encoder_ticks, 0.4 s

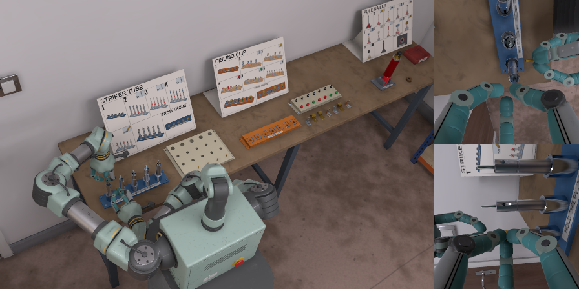R joints 53 -8 -110 96 31 -148 10, 471 124 109, 99 0 -10, -8 50 -86, 0, tips 0 -9 146, 7 4 146, -7 3 146. L joints 100 30 -108 93 -109 91 -124, 532 152 157, 0 0 -100, -93 -37 0, 10, tips 0 13 147, 11 -6 146, -11 -6 147. Torso joints 365. Base. Camera -476 455 1687, 48 -40 -78, -52 -85 11
2651,1955,801,3144,2400,364,2163,0,0,-9,146,7,4,146,-7,3,146,3182,2387,821,3104,804,3088,632,10,0,13,147,11,-6,146,-11,-6,147,365,0,0,2048

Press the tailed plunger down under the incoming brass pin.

2659,1918,759,3066,2357,389,2185,1,0,-5,144,2,1,143,-2,0,143,3170,2385,818,3101,798,3077,638,10,0,13,147,11,-7,147,-11,-7,147,365,0,0,2048
